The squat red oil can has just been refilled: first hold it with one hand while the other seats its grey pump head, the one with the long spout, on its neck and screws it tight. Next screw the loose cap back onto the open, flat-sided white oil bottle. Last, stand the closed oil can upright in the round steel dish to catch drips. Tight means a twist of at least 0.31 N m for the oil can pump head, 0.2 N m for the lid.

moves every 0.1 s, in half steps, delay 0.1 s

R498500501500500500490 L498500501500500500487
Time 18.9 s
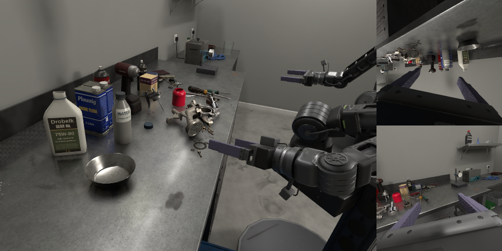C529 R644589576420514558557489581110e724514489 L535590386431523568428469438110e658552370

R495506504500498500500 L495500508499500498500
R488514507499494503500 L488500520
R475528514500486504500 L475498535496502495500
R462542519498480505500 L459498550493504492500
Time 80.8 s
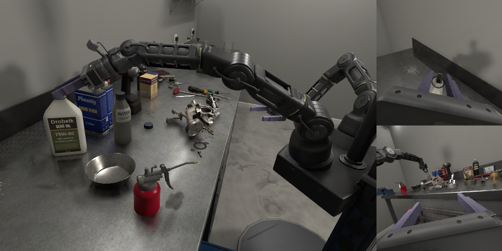C529 R604633535405497469469500595108e709561546 L404579424415547475472500596031e546550426

hold
hold
hold
hold
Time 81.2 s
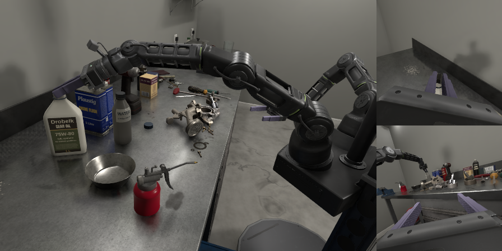C529 R604633535405497469469500595108e709561546 L404578424415547475472500596016e546549426

hold
hold
L504490499
L504478500
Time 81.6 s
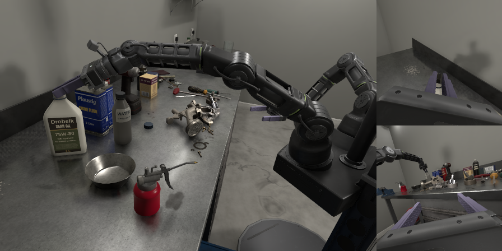C529 R604633535405497469469500595108e709561546 L404578424415547475472500596016e546549426

L511456500
L519430499501502502500
L536408499501506502500
L549398500499510503500
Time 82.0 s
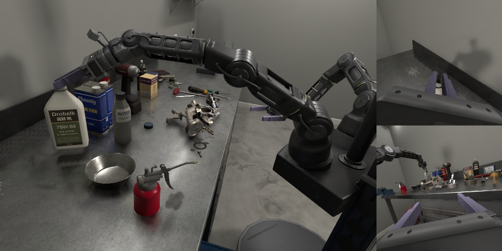C529 R604633535405497469469500595108e709561546 L407569424416548476473500596016e547547426

L560394500500512504500e555428464
R502500499 L567396502501514502500
L570394505501518502500
L573394511500522504500
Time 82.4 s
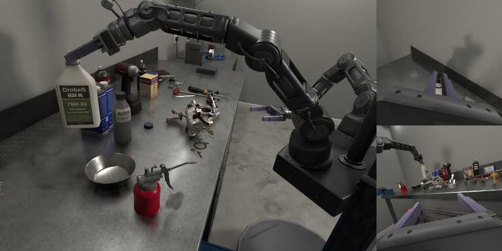C529 R604633535405497469469500595108e709561546 L420548425414549485483500599016e559532419

L580400512500524504500
L586410516501528502500
L595428524499534503500
L604446531499538503500
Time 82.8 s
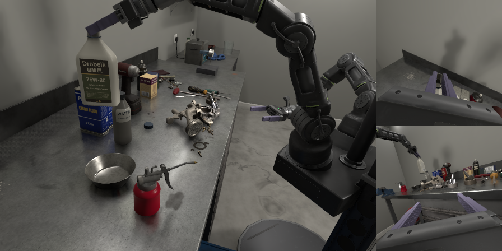C529 R604633535405497469469500595108e709561546 L435530428412548500500499600016e576520414

L612464536499542503500
L617478543499546503500
L618492545499546503500
L619504548500548500500
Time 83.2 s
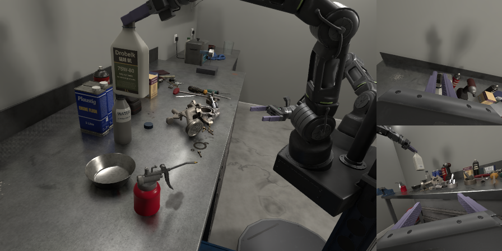C529 R604633535405497469469500595108e709561546 L462523438417547532536500593016e598511414

L617514554500550500500
L614522557500550500500
L606526560500550500500
L602526564500550500500
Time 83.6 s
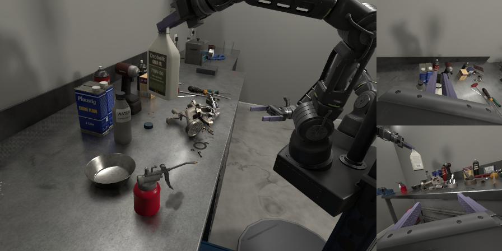C529 R604633535405497469469500595108e709561546 L487527450435547559567500574016e613511407

L590526573500550500500
L579528579502550499500e490504485
L569526585502550499500
L565526591500550500500
